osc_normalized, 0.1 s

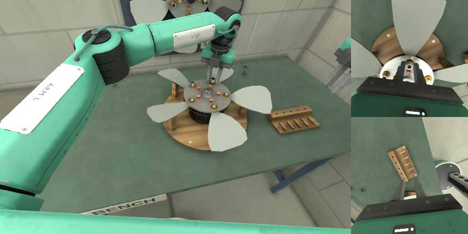R 555 -474 207, 0 1 -100, -100 -2 0, 26. L 675 -125 132, 0 0 -100, -41 -91 0, 24. Base. Head 3 50. Camera 133 1 532, 64 3 -77, 5 -100 0

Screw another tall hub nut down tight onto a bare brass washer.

[0.000, 0.000, 0.000, 0.000, 0.000, 0.000, 0.53, 0.002, -0.002, -0.001, 0.001, 0.001, 0.341, 0.56, 0.000, 0.000, 0.000, 0.000, 0.000]
